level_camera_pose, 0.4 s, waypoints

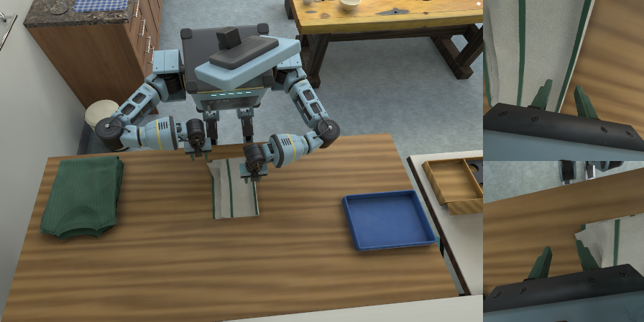R -183 1099 637, -5 100 -1, 99 5 14, 47. L 56 1112 532, 0 100 0, 99 0 12, 43. Base. Camera 1172, 1 87 49, 100 -1 0
R454775409495600499599505514047 L514778383500600500599500512043 B500500500

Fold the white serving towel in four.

L512788383
